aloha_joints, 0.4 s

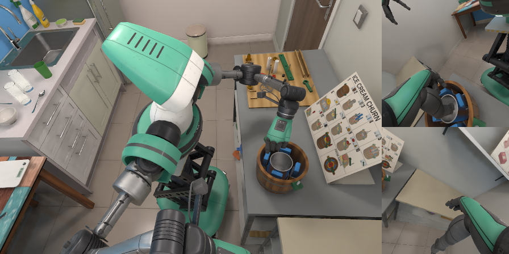R joints 73 102 -23 114 -78 93 -160, 348 -414 430, 0 0 -100, 100 -1 0, 96, tips 15 -12 123, 21 106 124, 4 106 125, -13 107 122, -28 104 102. L joints 67 38 -49 109 97 -88 -35, 403 42 222, -1 0 -100, 16 99 0, 29, tips 15 -16 124, 15 -77 125, 7 -43 74, -10 -40 66, -22 -39 60. Torso joints 272. Base. Camera 346 -471 1004, -28 53 -80, 94 31 -13
[1.166, 0.655, -0.851, 1.904, 1.697, -1.535, -0.602, 0.30, 0.015, -0.016, 0.124, 0.015, -0.077, 0.125, 0.007, -0.043, 0.074, -0.010, -0.040, 0.066, -0.022, -0.039, 0.060, 1.277, 1.781, -0.409, 1.998, -1.354, 1.619, -2.798, 1.00, 0.015, -0.012, 0.123, 0.021, 0.106, 0.124, 0.004, 0.106, 0.125, -0.013, 0.107, 0.122, -0.028, 0.104, 0.102, 0.272, 0.000, 0.000, 0.000]

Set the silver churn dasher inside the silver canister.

[1.166, 0.654, -0.853, 1.902, 1.695, -1.536, -0.602, 0.31, 0.015, -0.016, 0.124, 0.015, -0.077, 0.125, 0.007, -0.043, 0.074, -0.010, -0.040, 0.066, -0.022, -0.039, 0.060, 1.277, 1.784, -0.415, 1.995, -1.353, 1.615, -2.803, 1.00, 0.015, -0.012, 0.123, 0.021, 0.106, 0.124, 0.004, 0.106, 0.125, -0.013, 0.107, 0.122, -0.028, 0.104, 0.102, 0.272, -0.014, 0.048, -0.002]
